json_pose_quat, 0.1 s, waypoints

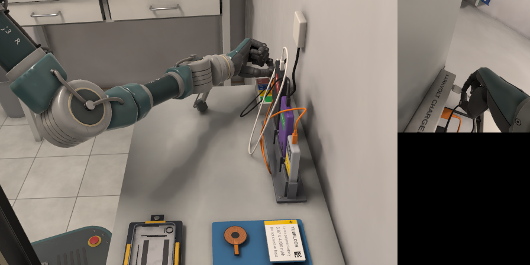R 693 -108 74, 91 -36 -22, 39 92 9, 0, tips 16 39 107, 19 51 109, 7 45 63, -10 43 56, -22 42 51. Base. Camera 253 -896 597, 22 75 -63, 94 -33 -6
{"arm": {"position": [0.693, -0.108, 0.074], "rotation": [0.619, 0.182, 0.758, -0.090], "gripper": 0.000, "thumb": [0.016, 0.039, 0.107], "index": [0.019, 0.051, 0.109], "middle": [0.007, 0.045, 0.063], "ring": [-0.010, 0.043, 0.056], "little": [-0.022, 0.042, 0.051]}, "base": [0.000, 0.000, 0.000]}

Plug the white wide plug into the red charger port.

{"arm": {"position": [0.686, -0.105, 0.066], "rotation": [0.606, 0.180, 0.769, -0.087], "thumb": [0.020, 0.056, 0.094], "index": [0.023, 0.034, 0.095], "little": [-0.021, 0.042, 0.050]}, "base": [0.000, 0.000, -0.001]}
